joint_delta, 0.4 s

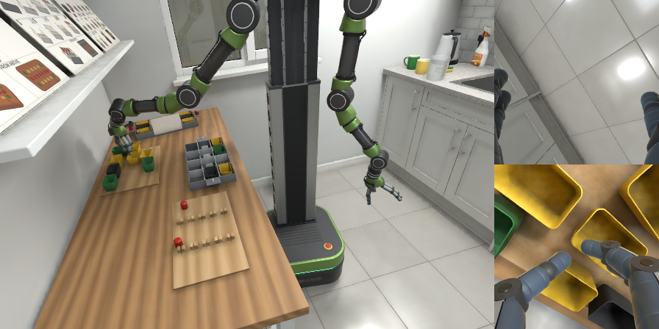R joints 100 38 51 -21 -54 -147, -66 -870 935, 0 0 -100, 59 81 0, 22, tips 0 -14 145, 12 13 146, -12 37 147. L joints 54 -14 56 0 -52 1, 195 382 596, 29 41 -87, -50 -71 -50, 126, tips 0 75 145, 12 -74 147, -12 -74 147. Torso joints 736. Base. Camera 1204 -315 1539, -85 3 -53, 10 99 -10

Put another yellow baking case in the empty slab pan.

R499507457487534520501t500500500i500500500m500500500 B500500500
